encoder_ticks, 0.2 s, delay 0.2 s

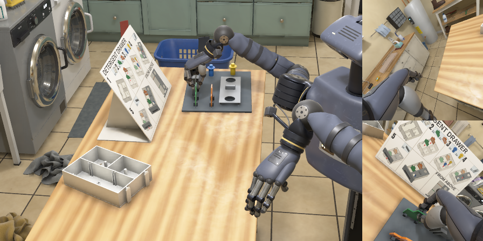R joints 113 146 -76 112 78 -85 3, 106 -668 961, 0 0 -100, 73 -68 0, 0, tips 15 39 124, 24 52 126, 7 53 125, -10 40 59, -21 40 53. L joints 109 32 -79 118 77 -98 84, 465 65 1062, 0 0 -100, -100 0 0, 96, tips 15 12 123, 21 -106 124, 4 -106 125, -13 -107 122, -28 -104 102. Torso joints 593. Base. Camera 1242 797 1909, -50 -70 -51, -80 61 -4
3337,3710,1187,3325,2938,1080,2085,0,15,39,124,24,52,126,7,53,125,-10,40,59,-21,40,53,3290,2412,1153,3391,2928,928,3000,96,15,12,123,21,-106,124,4,-106,125,-13,-107,122,-28,-104,102,593,0,0,2048

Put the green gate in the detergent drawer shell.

3304,3628,1222,3380,2924,1035,2242,0,16,50,120,22,46,123,6,48,123,-10,41,57,-21,40,52,3291,2411,1153,3389,2930,928,2999,96,15,12,123,21,-106,124,4,-106,125,-13,-107,122,-28,-104,102,592,0,0,2048
